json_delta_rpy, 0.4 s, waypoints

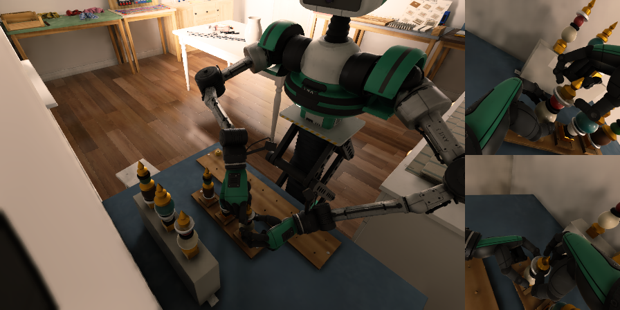R 495 110 130, -14 23 -96, 81 59 3, 20, tips 16 22 107, 17 72 108, 7 43 73, -10 40 63, -21 39 58. L 496 116 74, 31 -89 -33, -94 -33 1, 38, tips 15 -17 125, 24 -70 126, 5 -70 125, -10 -43 56, -22 -42 51. Base. Camera 797 381 702, -50 -56 -66, -75 66 1

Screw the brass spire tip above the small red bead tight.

{"right": {"position": {"x": -0.8, "y": 0.3, "z": 2.2}, "thumb": {"thumb_x": -0.2, "thumb_y": 0.1, "thumb_z": 0.0}, "index": {"index_x": 0.6, "index_y": 0.1, "index_z": 0.0}, "middle": {"middle_x": 0.0, "middle_y": 1.0, "middle_z": 1.1}, "ring": {"ring_x": 0.0, "ring_y": 0.0, "ring_z": 3.0}, "little": {"little_x": 0.0, "little_y": 0.1, "little_z": 1.2}}, "left": {"position": {"x": -0.3, "y": 0.2, "z": 0.1}, "grip": 0.25, "thumb": {"thumb_x": 1.8, "thumb_y": -31.4, "thumb_z": -8.5}, "index": {"index_x": -1.7, "index_y": 13.9, "index_z": -3.3}, "middle": {"middle_x": 0.9, "middle_y": 16.4, "middle_z": -6.3}, "ring": {"ring_x": -0.2, "ring_y": 0.2, "ring_z": 0.1}, "little": {"little_x": 0.4, "little_y": 0.0, "little_z": 0.0}}, "base": {"forward": 0.1, "left": 0.1, "turn_left": 0.0}}
